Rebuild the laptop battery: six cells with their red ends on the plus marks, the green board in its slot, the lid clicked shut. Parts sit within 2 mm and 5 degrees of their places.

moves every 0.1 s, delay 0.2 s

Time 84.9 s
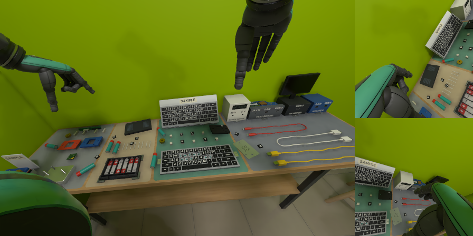C537 R535529324500600499547501588096t515488623i521606624m504606625r487607622l472604602e586504248 L416542340501600500454500411072t515512623i516396624m506456582r490459582l478460584e385562277

Lt500499500i500501500r500499495l501499494
L503503501500503501500t500494501i500507501
L507506503501507502500t500491501i500509501e496496494
L511511504502512503500t500492501i500509501
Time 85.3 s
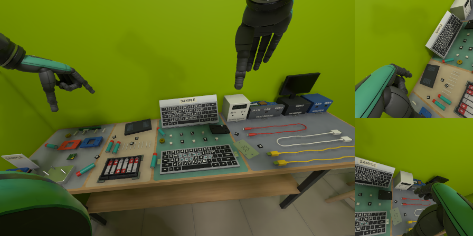C537 R535529324500600499547501588096t515488623i521606624m504606625r487607622l472604602e586504248 L416542340500600500454500411070t515511623i516396624m506456574r490460568l479461560e384562277

L514514505503516504500i500503501
L515516507503517505500t500493501i500508501m500500499r500500499
L516517507504518505500t500498500i500501500m501500500
L517518507504519504500t500496500i500504500r500500499
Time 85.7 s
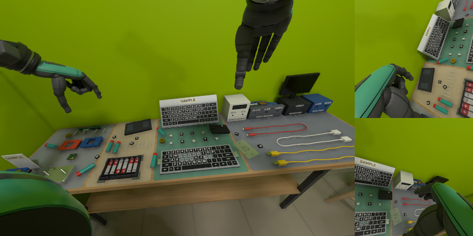C537 R535529324500600499547501588096t515488623i521606624m504606625r487607622l472604602e586504248 L421548342495600504438500422057t515502624i516405626m506456574r490460567l479461559e384562275

L516518506504519503500t500501499i500497499m500500501
L516517506505518503500t500501500
L516517506505518503500
L516517506505519503500
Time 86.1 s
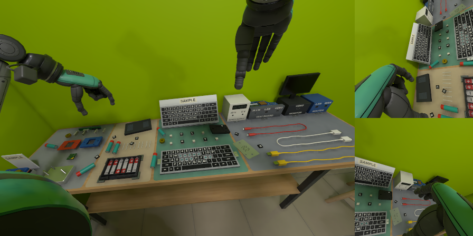C537 R535529324500600499547501588096t515488623i521606624m504606625r487607622l472604602e586504248 L428555345491599512419500442052t515499624i516408625m506456574r490460566l479461559e384564275

L515517507505519502500
L515517507506518502500
L515517506506518501500
L515517506506518501500
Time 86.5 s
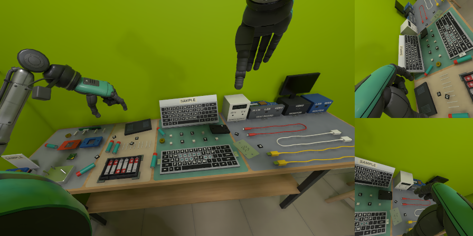C537 R535529324500600499547501588096t515488623i521606624m504606625r487607622l472604602e586504248 L434563349492597522406499466054t515500625i516406625m506456575r490460566l479461559e385565275

L514517507506518501500
L514517507506519500500
L514517507506519500500
L514518506506518500500
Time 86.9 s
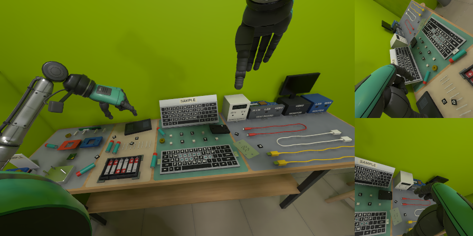C537 R535529324500600499547501588096t515488623i521606624m504606625r487607622l472604602e586504248 L441570352497595532400500493054t515500625i516406625m506456575r490460566l479461559e385566275

L514518506506518499500
L513518507506518498500
L513518508505519498500
L512518508505519498500
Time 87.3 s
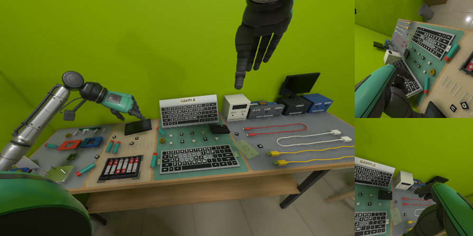C537 R535529324500600499547501588096t515488623i521606624m504606625r487607622l472604602e586504248 L448578355508591540402500521054t515500625i516406625m506456575r490460566l479461559e386566277

L512518508506518498500
L512519508506518497500
L511519508505518497500
L511519509505519497500
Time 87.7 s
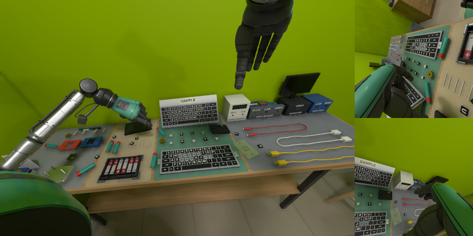C537 R535529324500600499547501588096t515488623i521606624m504606625r487607622l472604602e586504248 L454586359523587543411500547054t515500625i516406625m506456575r490460566l479461559e388565281

L511518509505519496500
L510518509504518496500
L509518509504517496500
L507515507503514497500
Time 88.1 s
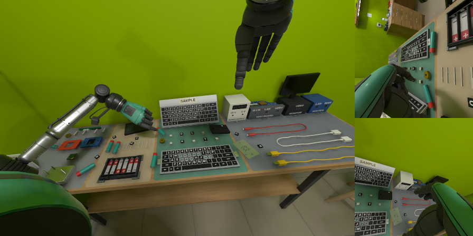C537 R535529324500600499547501588096t515488623i521606624m504606625r487607622l472604602e586504248 L460594362539583540428500569054t515500625i516406625m506456575r490460566l479461559e391565287

L506511505502510498500
L503506503501505499500
hold
hold
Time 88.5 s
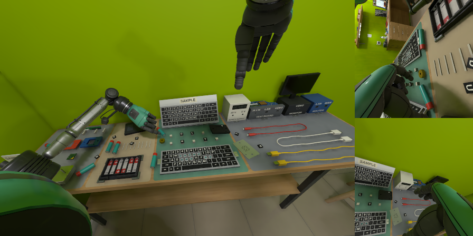C537 R535529324500600499547501588096t515488623i521606624m504606625r487607622l472604602e586504248 L464600365550579535442500582054t515500625i516406625m506456575r490460566l479461559e399569293

hold
hold
L504505500
L508511501
L510515503
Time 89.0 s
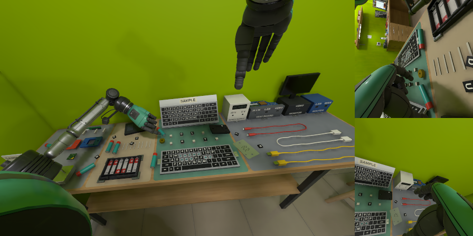C537 R535529324500600499547501588096t515488623i521606624m504606625r487607622l472604602e586504248 L464601365550579535442500582054t515500625i516406625m506456575r490460566l479461559e400569294

L510515505
L508512504
L505508503t500498500i500505501
L503505502t500493500i500510501
